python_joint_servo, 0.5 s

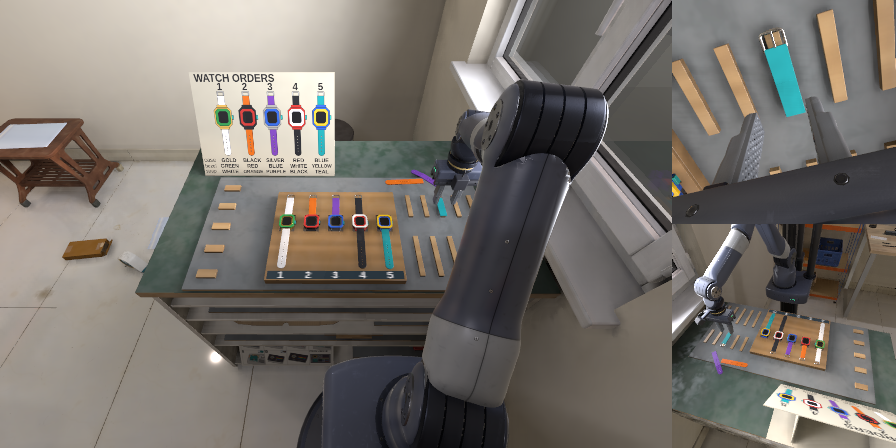R joints 16 47 70 1 63 -16, 571 -147 925, -1 1 -100, 0 -100 -1, 38. Torso joints 503. Base. Head 0 52. Camera 17 153 1522, 62 0 -79, 0 -100 0
arm.servo_j([0.284, 0.823, 1.218, 0.011, 1.108, -0.288])
arm.gripper.move(0.038)
torso.move(0.503)
base.move(0.000, 0.000, 0.000)
head.move(0.001, 0.906)

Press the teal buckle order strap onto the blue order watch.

arm.servo_j([0.289, 0.830, 1.209, 0.007, 1.108, -0.290])
head.move(0.000, 0.906)
